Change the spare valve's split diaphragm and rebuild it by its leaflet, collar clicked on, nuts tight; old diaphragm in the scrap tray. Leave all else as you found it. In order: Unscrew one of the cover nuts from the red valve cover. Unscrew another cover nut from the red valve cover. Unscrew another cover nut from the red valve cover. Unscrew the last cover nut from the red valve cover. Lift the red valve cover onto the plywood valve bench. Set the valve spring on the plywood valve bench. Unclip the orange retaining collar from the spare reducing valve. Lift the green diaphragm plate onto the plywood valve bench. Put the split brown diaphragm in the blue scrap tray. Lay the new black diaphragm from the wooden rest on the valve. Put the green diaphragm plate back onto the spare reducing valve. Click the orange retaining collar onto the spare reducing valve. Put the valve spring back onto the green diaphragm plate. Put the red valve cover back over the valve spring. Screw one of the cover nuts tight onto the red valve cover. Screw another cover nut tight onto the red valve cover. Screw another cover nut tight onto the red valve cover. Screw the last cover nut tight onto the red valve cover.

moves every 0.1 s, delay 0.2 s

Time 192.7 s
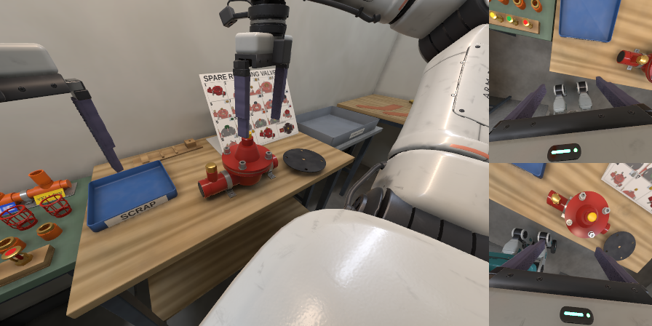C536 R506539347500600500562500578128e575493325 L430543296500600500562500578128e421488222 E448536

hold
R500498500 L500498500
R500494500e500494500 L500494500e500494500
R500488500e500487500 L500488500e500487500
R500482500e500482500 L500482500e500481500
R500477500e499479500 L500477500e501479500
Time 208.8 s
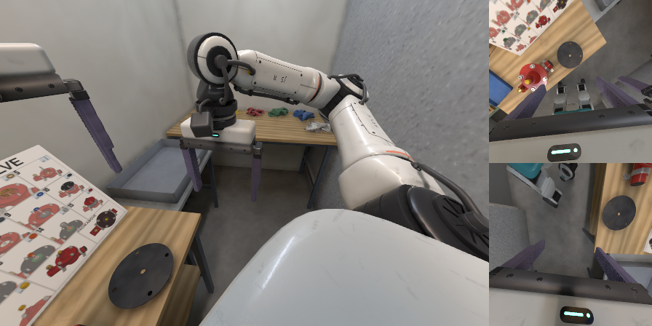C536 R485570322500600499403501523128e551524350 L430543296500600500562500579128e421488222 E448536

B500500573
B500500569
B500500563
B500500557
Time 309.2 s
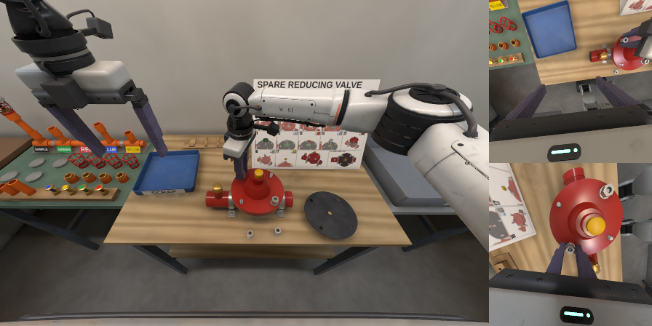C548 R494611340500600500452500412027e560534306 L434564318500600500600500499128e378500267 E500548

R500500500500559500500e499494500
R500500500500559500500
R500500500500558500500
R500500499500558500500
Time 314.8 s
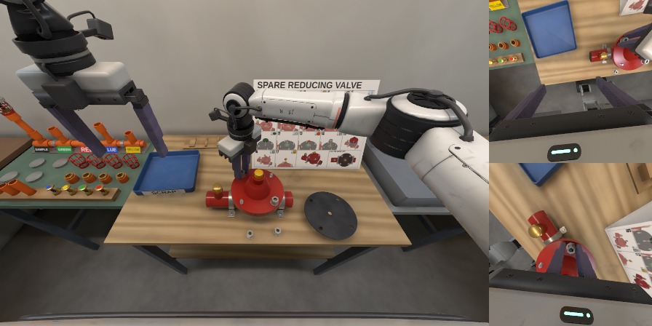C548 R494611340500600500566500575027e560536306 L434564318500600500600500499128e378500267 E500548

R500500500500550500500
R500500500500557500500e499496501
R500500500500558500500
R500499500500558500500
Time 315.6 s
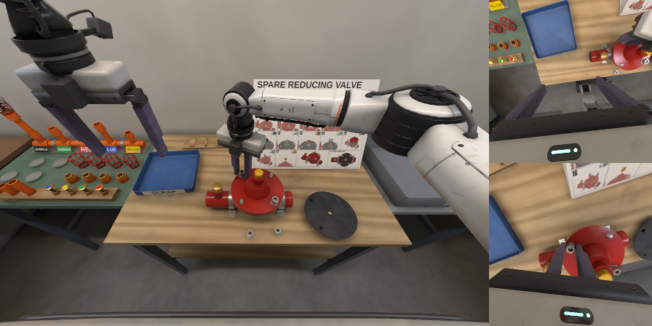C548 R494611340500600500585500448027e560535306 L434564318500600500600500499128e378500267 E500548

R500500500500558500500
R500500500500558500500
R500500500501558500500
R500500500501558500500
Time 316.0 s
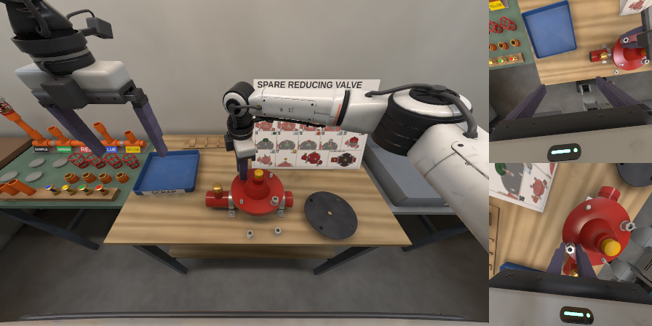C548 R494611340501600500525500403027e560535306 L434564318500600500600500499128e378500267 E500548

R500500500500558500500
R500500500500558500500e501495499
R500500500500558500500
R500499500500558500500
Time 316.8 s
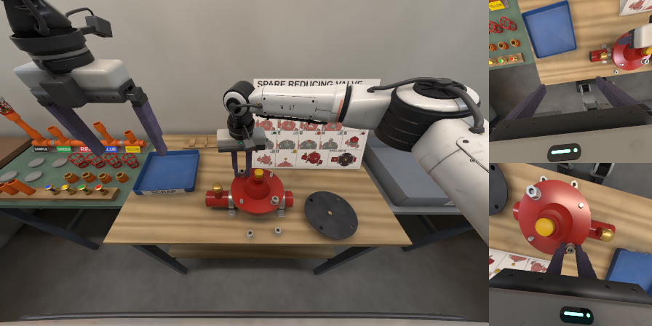C548 R494611340500600500400500503027e560532306 L434563318500600500600500499128e379500267 E500548

R500500500501558500500
R500500500500558500500
R500500500499549500500
R500500500500527500500
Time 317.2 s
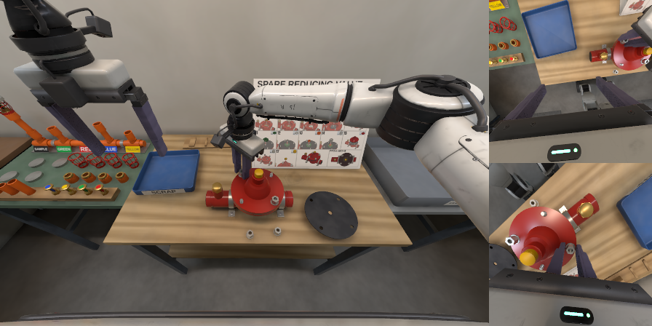C548 R494610340500600500438500578027e560531306 L434563318500600500600500499128e379500267 E500548

hold
R500500500500501500500
hold
R500500500500500500473
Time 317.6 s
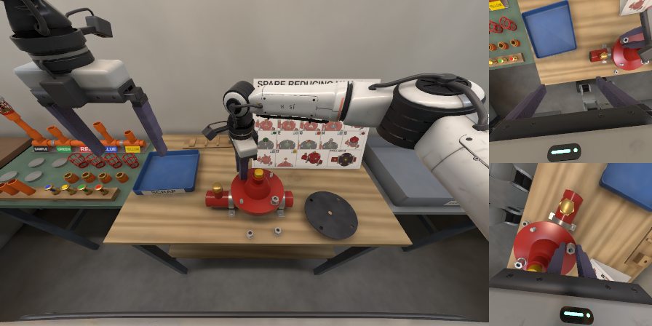C548 R494610340500600500468500595027e560531306 L434563318500600500600500499128e379500267 E500548

hold
hold
hold
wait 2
R500500499499491500500
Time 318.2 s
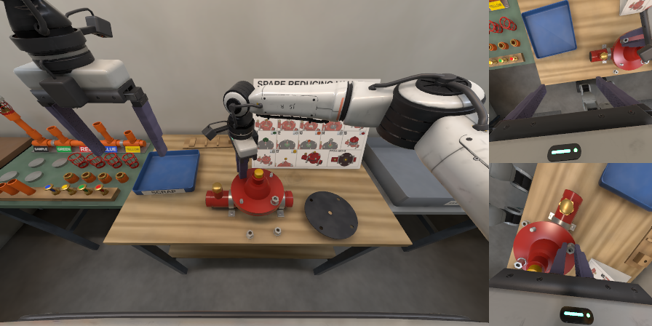C548 R494610340500600500469500595018e560531306 L434563318500600500600500499128e379500267 E500548

R500500499499470500500
R500500500500452500500
R500500500500445500500
R500500500500444500500
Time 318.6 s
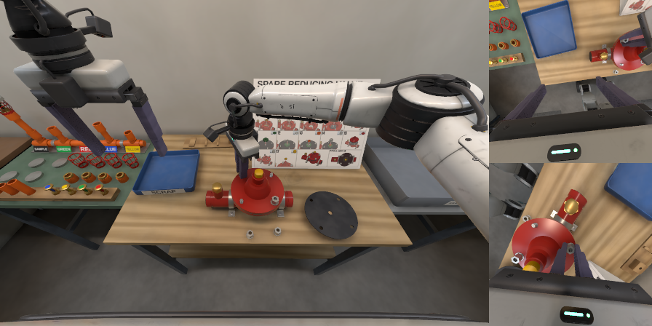C548 R494610340500600500458500591018e560531306 L434563318500600500600500499128e379500267 E500548

R500500500500445500500
R500500500500445500500
R500500500500444500500
R500500500500444500500
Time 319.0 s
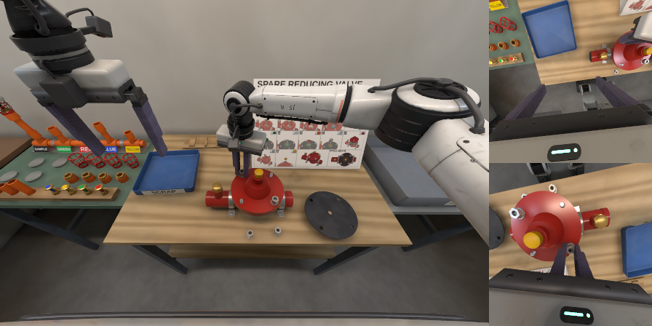C548 R494610340500600500403500523018e560533306 L434563318500600500600500499128e378500267 E500548

R500500500500444500500
R499500500500444500500
R499500500500444500500e499499500
R499500500500444500500
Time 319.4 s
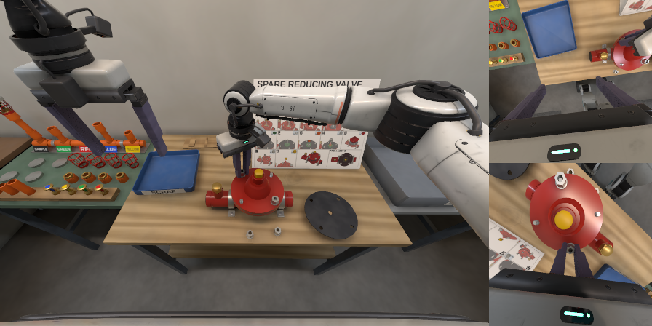C548 R494610340500600500412500452018e560534306 L434563318500600500600500499128e378500267 E500548

R499500500500444500500
R499500500500445500500
R499500499500445500500
R499500499500444500500
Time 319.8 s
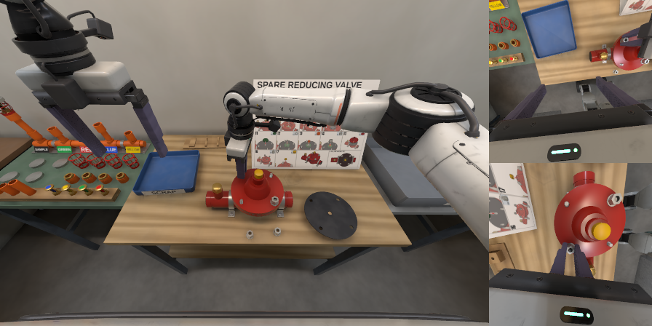C548 R494611340500600500487500401018e560534306 L434564318500600500600500499128e378500267 E500548

R499500499500444500500
R499499499500444500500
R499499499500444500500
R499499499500444500500
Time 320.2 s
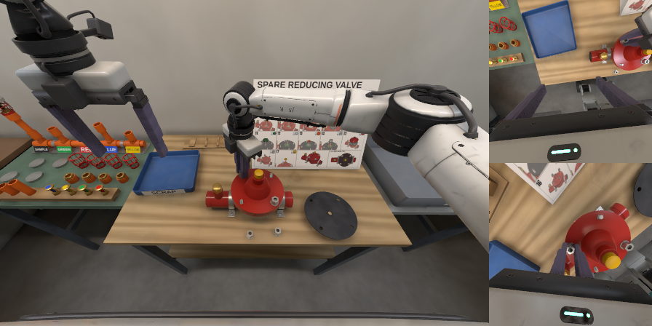C548 R494611340500600500565500424018e560535306 L434564318500600500600500499128e378500267 E500548

R499499499500444500500
R499499499500444500500
R500499498499444500500
R500499499499453500500
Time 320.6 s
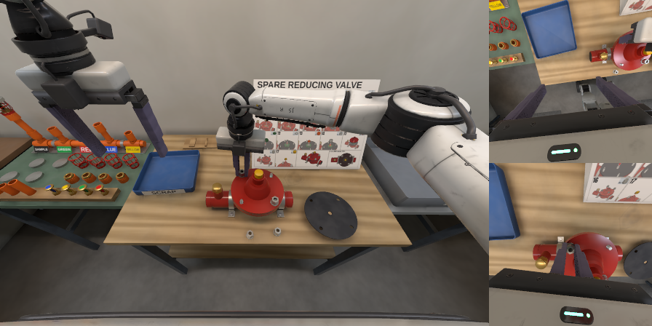C548 R494611340500600500600500497018e560535306 L434564318500600500600500499128e378500267 E500548

R500500499500474500500
hold
hold
R500495499
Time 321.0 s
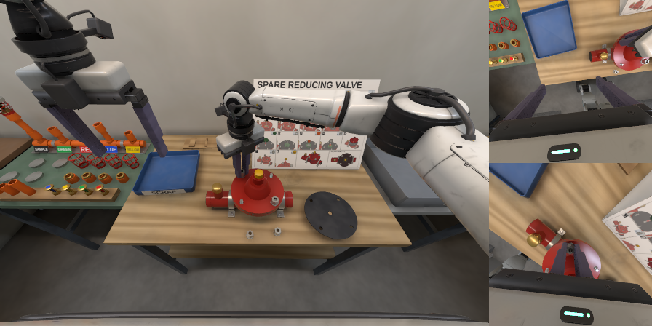C548 R494610340500600500582500557018e560536306 L434564318500600500600500499128e378500267 E500548

R499489497499501500500
R496483492499504500500
R492481485500508500500
R488485473500513500500
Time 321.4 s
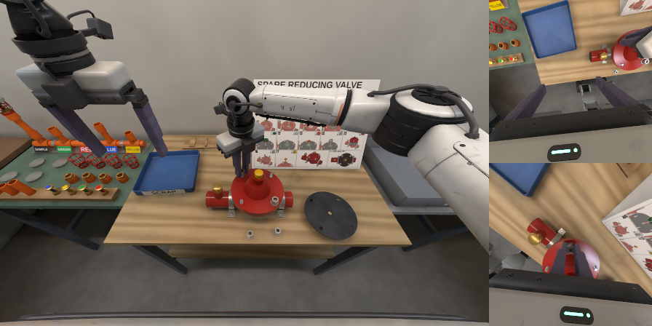C548 R494608340500600500582500558018e560535306 L434564318500600500600500499128e378500267 E500548

R486493462500518500500
R490498455500521500500e504491499
R495501451499522500500e507493499
R501504449499522500500
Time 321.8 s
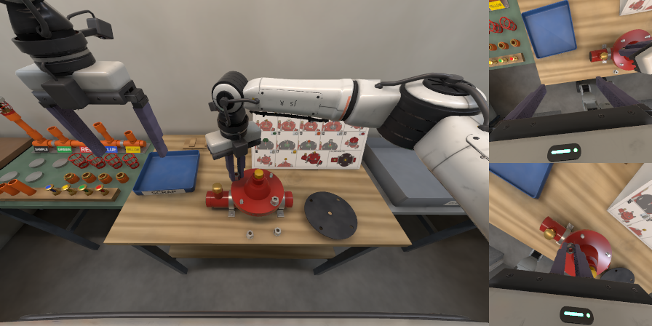C548 R489602329500600500591500541018e560531306 L434564318500600500600500499128e378500267 E500548

R504508452499521500500
R505519463499517500500
R503530476499512500500
R501540488499506500500
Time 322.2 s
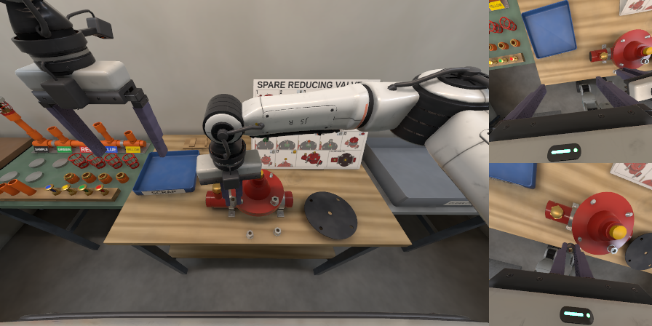C548 R489604307500600501599500511018e563529305 L434564318500600500600500499128e378500267 E500548

R501547497
R500549501
R500546502
R500537502
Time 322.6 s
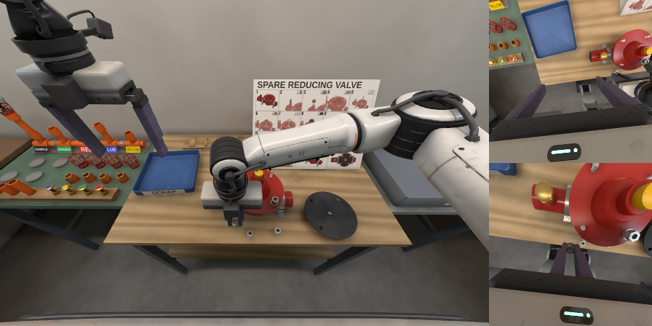C548 R489621301500600500600500500018e563538305 L434564318500600500600500499128e378500267 E500548

R500527501
R500516501
R500508501
hold
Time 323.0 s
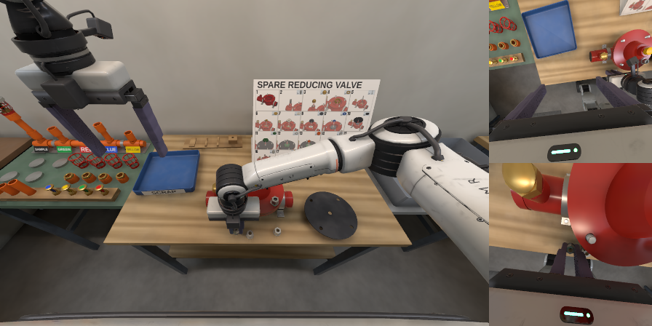C548 R489636301500600500600500500018e561547305 L434564318500600500600500499128e378500267 E500548

hold
R500500500500500500510
R500500500500500500509
hold
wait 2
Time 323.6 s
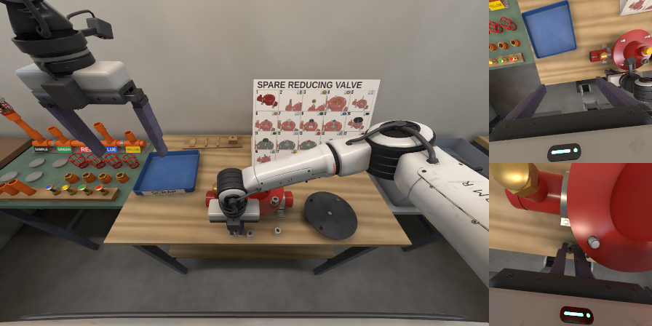C548 R489639302500600500600500500018e561548305 L434564318500600500600500499128e378500267 E500548

hold
R500499500
R500492499
R500483499
R500469499
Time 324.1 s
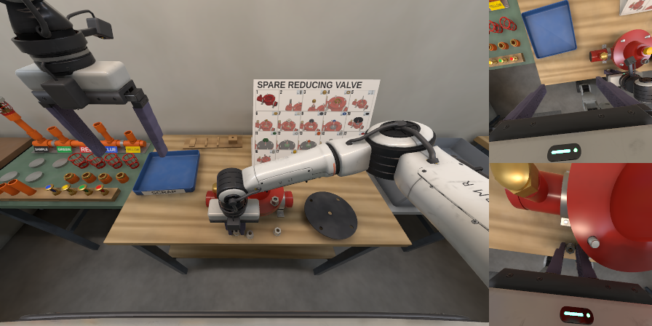C548 R489639302500600500600500500027e561548305 L434564318500600500600500499128e378500267 E500548

R500458499500502500500
R500456499500507500500
R500460499500515500500
R500468499500529500500
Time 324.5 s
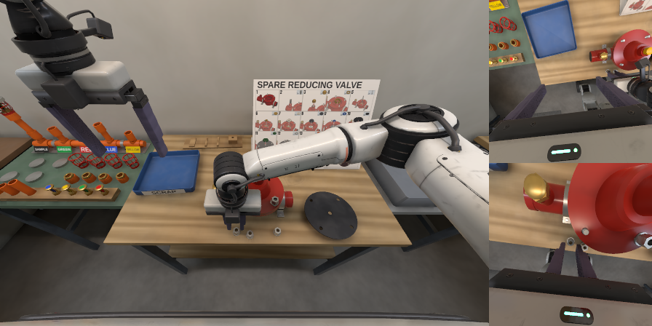C548 R489624301500600500600500497027e562541305 L434564318500600500600500499128e378500267 E500548

R500475500499542500500
R501479500499551500500e502486499
R502481501500554499500e501485500
R504484501500554499500
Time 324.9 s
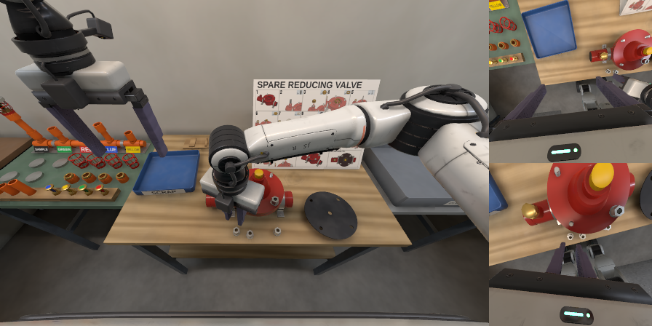C548 R489610301500600500587500450027e564534305 L434563318500600500600500499128e378500267 E500548

R506487503500554500500
R510492504500554500500
R513494507500555500500
R516497508500556500500
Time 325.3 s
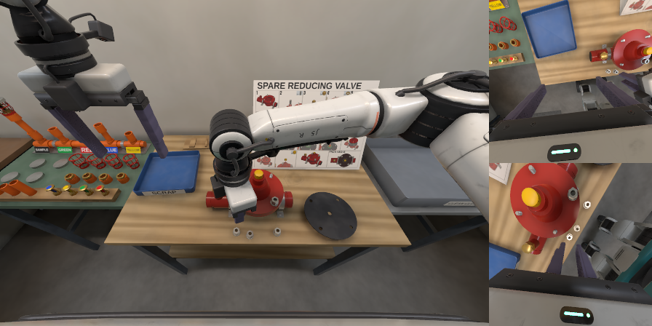C548 R492605302500600500523500403027e565530305 L434564318500600500600500499128e378500267 E500548

R518499508500556500500
R520501509500556500500e519494495
R520502509500557500500
R519501509500556500500
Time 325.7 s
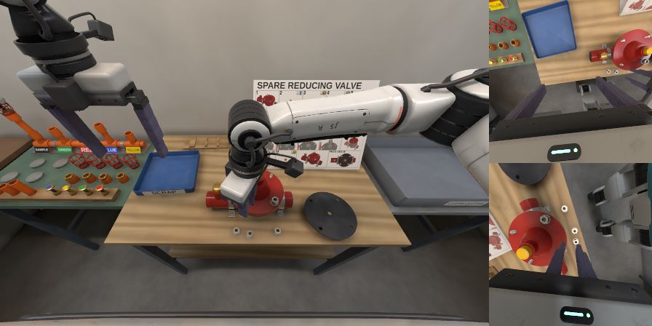C548 R499604305500600500444500417027e572528304 L434564318500600500600500499128e378500267 E500548

R519501509500555500500
R520502509500556499500
R520502509500557499500
R519501509500556500500
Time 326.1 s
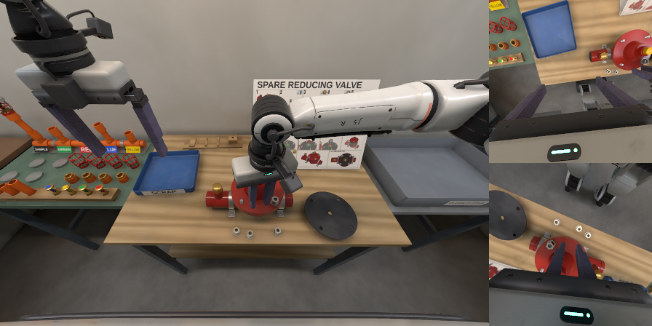C548 R507604309500600500401500487027e581527301 L434564318500600500600500499128e378500267 E500548

R519502509500555500500e515496493
R517504508500549500500
R514507506500541499500
R509513504500527499500
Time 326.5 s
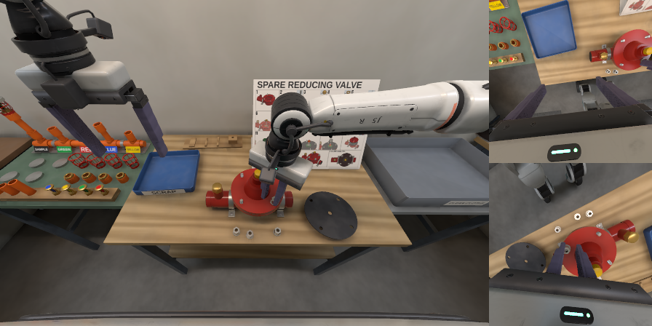C548 R516605313500600500424500565027e588526298 L434564318500600500600500499128e378500267 E500548

R505516502500513500500
R502514501500505500500
R501511500
R500506500
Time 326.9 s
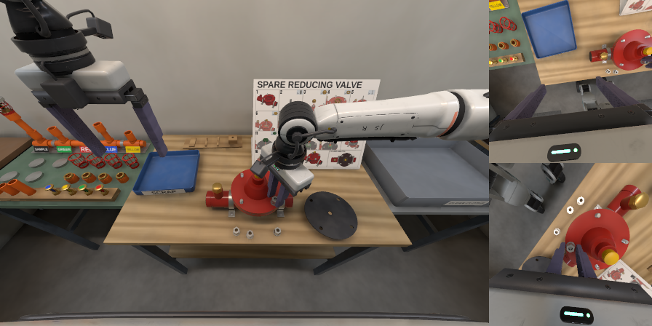C548 R519609314500600500449500586027e591528297 L434564318500600500600500499128e378500267 E500548

hold
hold
R499500500500499500473
hold
hold
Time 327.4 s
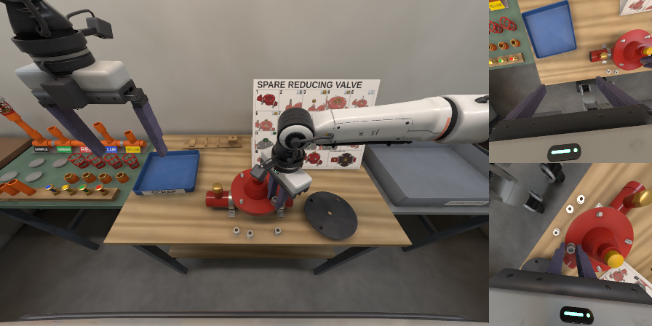C548 R519612314500600500450500587027e591529297 L434564318500600500600500499128e378500267 E500548

hold
hold
hold
R501500500500496500500
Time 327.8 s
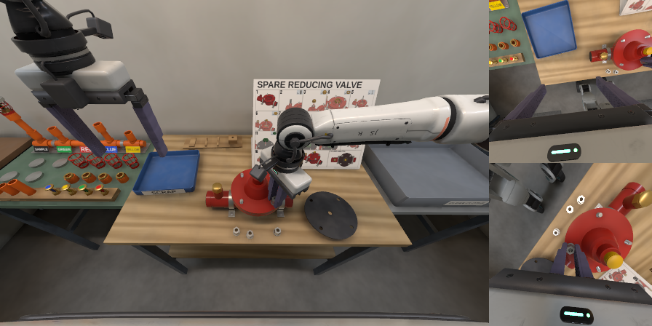C548 R519612315500600500450500586018e590529298 L434564318500600500600500499128e378500267 E500548

R501500500500476500500
R501499500500454500500
R500499500500443500500
R500499500500441500500e500498500
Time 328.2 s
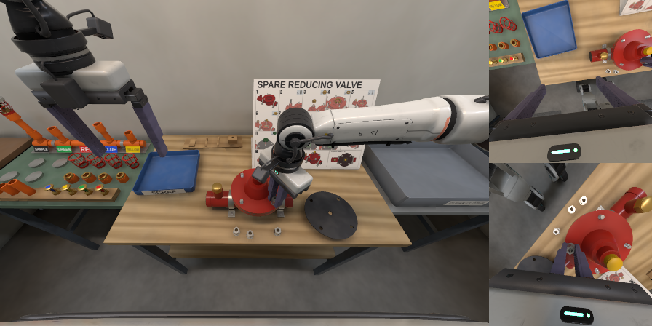C548 R519612314500600500438500578018e591529297 L434564318500600500600500499128e379500267 E500548

R500499500500441500500
R500499500500442500500
R500499500500442500500
R500499500500441500500
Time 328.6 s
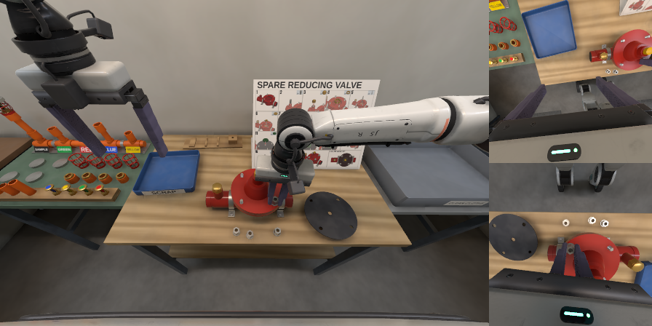C548 R519612314500600500401500514018e591530297 L434564318500600500600500499128e378500267 E500548

R499499500500441500500e500499500
R499499500500441500500
R499499500500441500500
R499499500500441500500e500499500
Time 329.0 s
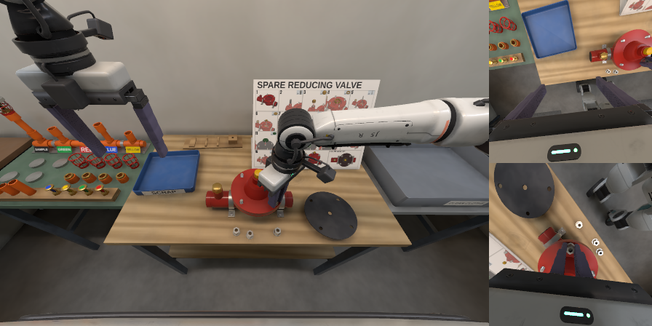C548 R519612314500600500433500425018e591530297 L434564318500600500600500499128e378500267 E500548

R499499500500441500500
R499499499500441500500
R499499499500441500500
R499499499500441500500e497499501
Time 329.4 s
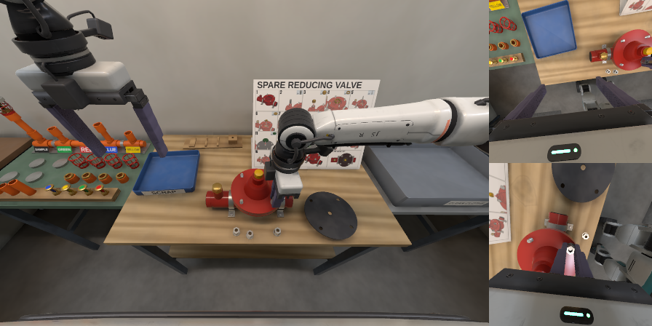C548 R519612315500600500504500400018e591530297 L434564318500600500600500499128e378500267 E500548

R499499499500441500500
R499499499500441500500
R499499499500441499500
R499499499500441499500e498499501
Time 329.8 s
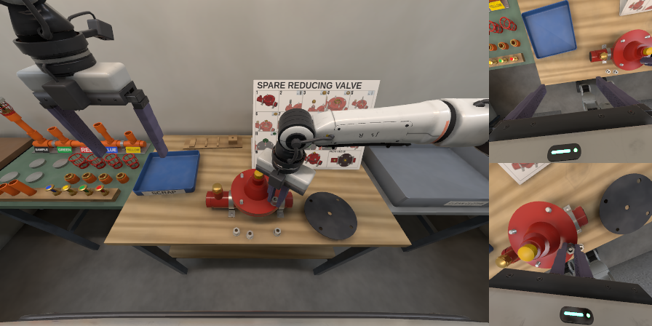C548 R519613315500600500586500449018e591531297 L434564318500600500600500499128e378500267 E500548

R500499498500441500500
R500499498500441500500
R500499499500441500500e499496500
R500499499500445500500
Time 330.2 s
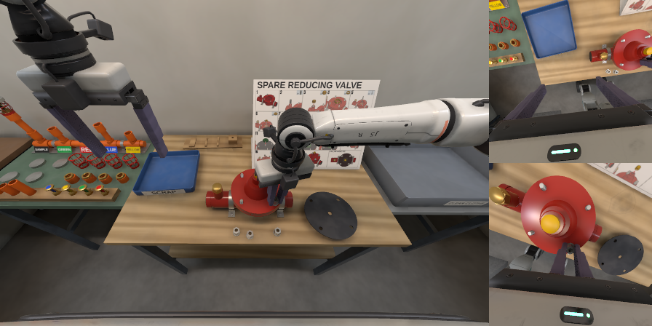C548 R519612315500600500597500523018e591531297 L434564318500600500600500499128e378500267 E500548

R500500499500466500500
R501500499500488500500
hold
hold
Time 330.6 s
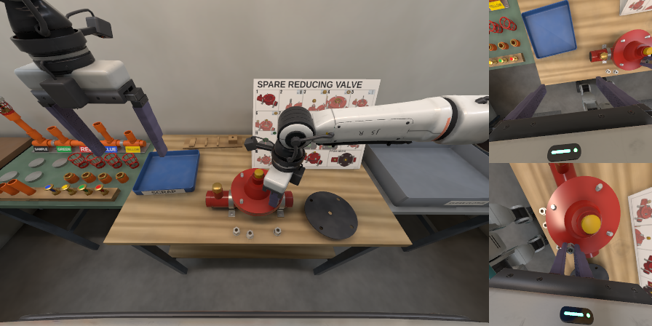C548 R519612315500600500548500588018e591530297 L434563318500600500600500499128e378500267 E500548

R501500499500500500510
R501500499500500500509
hold
hold
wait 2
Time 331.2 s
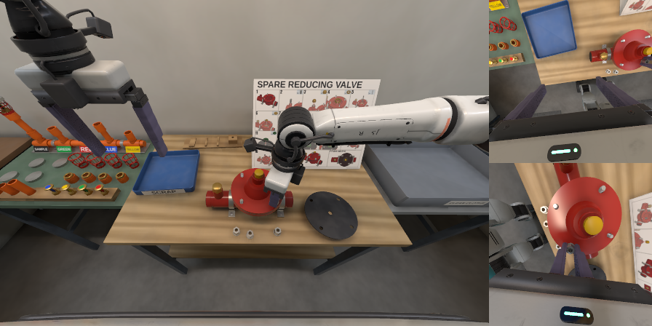C548 R519612314500600500545500589026e591530297 L434563318500600500600500499128e379500267 E500548

R500500500500504500500
R500500500500524500500
R500500500500546500500
R500500500500557500500
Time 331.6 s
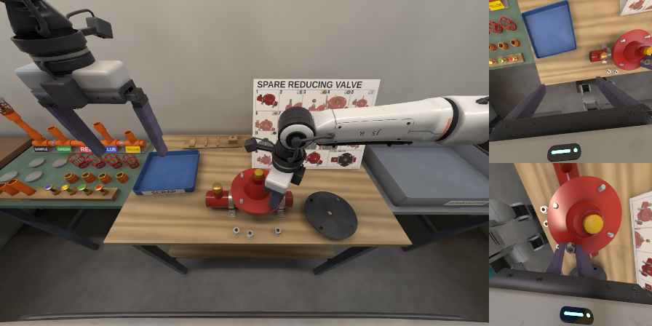C548 R519612314500600500548500588027e591530297 L434563318500600500600500499128e379500267 E500548

R500500500500558500500
R500500500500558500500e500497500
R499500500500558500500
R499499500500558500500
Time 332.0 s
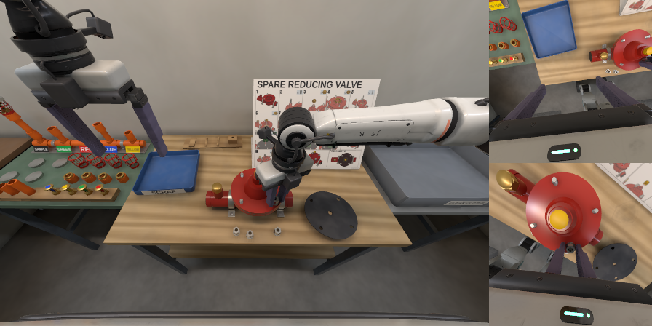C548 R519612314500600500595500530027e591530297 L434563318500600500600500499128e379500267 E500548

R500500500500559500500
R501500500500559500500
R500500500500558500500e500498500
R500500500500558500500
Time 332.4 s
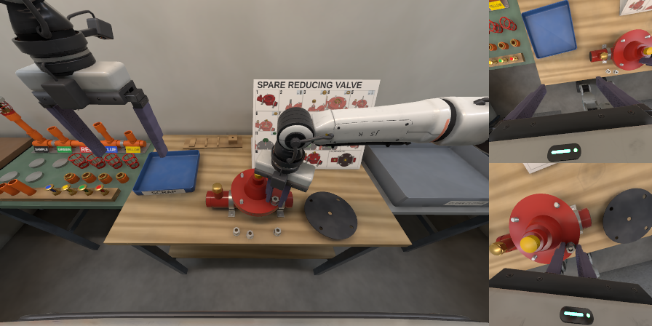C548 R519612314500600500584500446027e591530297 L434564318500600500600500499128e378500267 E500548

R500500500500558500500
R500500500500558500500
R500500501500558500500e499496500
R500500500501558500500
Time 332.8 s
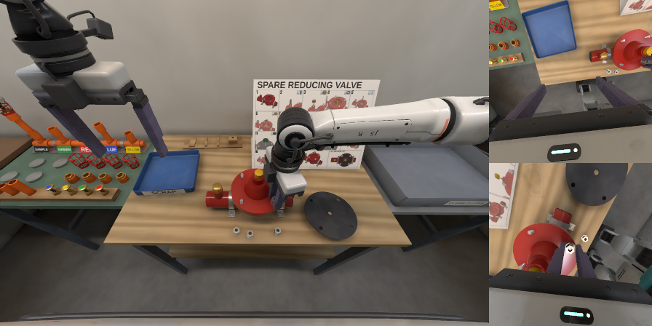C548 R519612314500600500513500401027e591530298 L434564318500600500600500499128e379500267 E500548

R500500500501559500500
R500500500500559500500
R500500500500558500500
R500500500500558500500
